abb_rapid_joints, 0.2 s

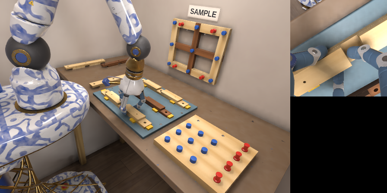R joints 33 20 -4 134 18 34 -83, 318 -147 879, -1 19 -98, 86 50 9, 35, tips 0 -27 146, 20 11 145, -23 13 145. Torso joints 538. Base. Camera -25 -615 1276, 58 63 -51, 76 -65 6
MoveAbsJ [32.5,20.4,-4.5,133.8,17.7,34.2,-82.8], vmax, fine, tool0;
g_MoveTo 35.2;
Set_thumb [0.0,-27.4,145.9];
Set_index [20.4,11.0,145.1];
Set_middle [-22.7,12.8,145.2];
Set_torso [538.3];
Set_base [0.0,0.0,0.0];

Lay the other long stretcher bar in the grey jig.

MoveAbsJ [32.6,20.6,-4.4,133.5,17.5,34.4,-83.1], vmax, fine, tool0;
g_MoveTo 36.7;
Set_thumb [0.0,-28.8,145.9];
Set_index [21.5,11.5,145.1];
Set_middle [-23.8,13.4,145.2];
Set_base [0.1,0.0,0.0];
